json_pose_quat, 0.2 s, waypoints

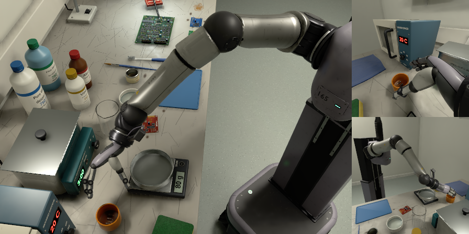R 690 -195 947, 31 68 -66, 93 -38 4, 80, tips 13 -7 104, 18 86 105, 3 86 105, -10 86 102. Camera 784 201 1671, -39 -51 -77, -79 61 0
{"arm": {"position": [0.690, -0.195, 0.947], "rotation": [0.215, -0.752, -0.515, -0.350], "gripper": 0.080, "thumb": [0.013, -0.007, 0.104], "index": [0.018, 0.086, 0.105], "middle": [0.003, 0.086, 0.105], "ring": [-0.010, 0.086, 0.102]}}

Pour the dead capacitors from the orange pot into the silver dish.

{"arm": {"position": [0.706, -0.195, 0.938], "rotation": [0.234, -0.758, -0.484, -0.369], "thumb": [0.012, -0.007, 0.104], "middle": [0.003, 0.085, 0.105]}}
